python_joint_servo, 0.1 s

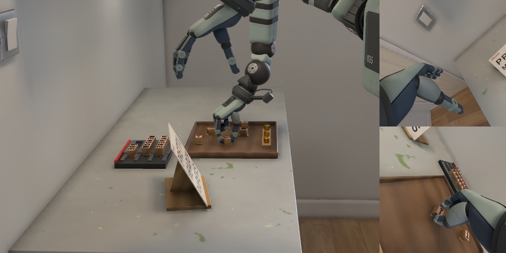R joints 126 29 -28 121 -38 24 -55, 410 -350 24, 0 1 -100, 99 17 0, 7, tips 13 26 104, 13 53 105, 5 37 55, -8 34 50. L joints 157 33 38 108 50 -13 -21, 521 213 329, 0 0 -100, -100 0 0, 81, tips 13 10 103, 18 -89 104, 3 -89 105, -11 -90 102. Torso joints 726. Base. Camera 642 1304 540, -8 -96 -28, -100 9 -4
right.servo_j([2.193, 0.513, -0.488, 2.119, -0.657, 0.415, -0.965])
right.gripper.move(0.007)
right.move_thumb(0.013, 0.026, 0.104)
right.move_index(0.013, 0.053, 0.105)
right.move_middle(0.005, 0.037, 0.055)
right.move_ring(-0.008, 0.034, 0.050)
left.servo_j([2.736, 0.572, 0.671, 1.893, 0.881, -0.235, -0.366])
left.gripper.move(0.081)
left.move_thumb(0.013, 0.010, 0.103)
left.move_index(0.018, -0.089, 0.104)
left.move_middle(0.003, -0.089, 0.105)
left.move_ring(-0.011, -0.090, 0.102)
torso.move(0.726)
base.move(0.000, 0.000, 0.000)

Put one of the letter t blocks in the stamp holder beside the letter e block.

right.gripper.move(0.000)
right.move_thumb(0.015, 0.039, 0.100)
right.move_index(0.015, 0.041, 0.101)
right.move_middle(0.005, 0.037, 0.054)
right.move_ring(-0.008, 0.034, 0.049)
